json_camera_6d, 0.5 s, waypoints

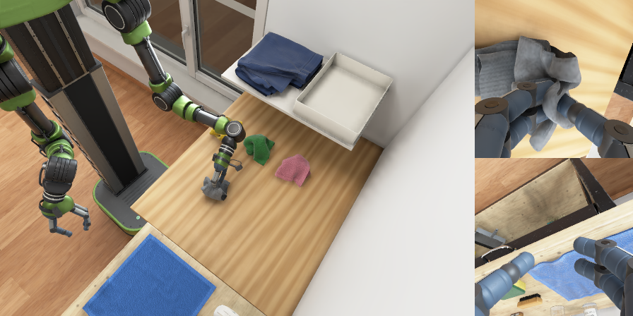R -537 236 1006, 20 77 61, 86 -43 27, 37, tips 0 -27 146, 12 27 146, -12 27 146. L -90 109 1264, -27 84 48, -34 38 -86, 0, tips 0 7 145, 12 -6 147, -12 -5 147. Base. Camera 1241, 5 -52 -85
{"right": {"position": [-0.537, 0.236, 1.006], "rotation": [-0.472, -0.471, 0.745, 0.859, -0.435, 0.269], "gripper": 0.037, "thumb": [0.000, -0.027, 0.146], "index": [0.012, 0.027, 0.146], "middle": [-0.012, 0.027, 0.146]}, "left": {"position": [-0.090, 0.109, 1.264], "rotation": [0.902, 0.391, -0.183, -0.341, 0.384, -0.858], "gripper": 0.000, "thumb": [0.000, 0.007, 0.145], "index": [0.012, -0.006, 0.147], "middle": [-0.012, -0.005, 0.147]}, "base": [0.000, 0.000, 0.000]}

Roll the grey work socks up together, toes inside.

{"right": {"position": [-0.537, 0.237, 1.006], "rotation": [-0.472, -0.471, 0.745, 0.859, -0.434, 0.270], "gripper": 0.037, "thumb": [0.000, -0.028, 0.145], "index": [0.012, 0.027, 0.146], "middle": [-0.012, 0.027, 0.146]}, "left": {"position": [-0.096, 0.117, 1.256], "rotation": [0.898, 0.398, -0.187, -0.218, 0.035, -0.975], "gripper": 0.000, "thumb": [0.000, -0.023, 0.125], "index": [0.012, 0.020, 0.133], "middle": [-0.012, 0.019, 0.133]}, "base": [0.000, 0.000, 0.000]}
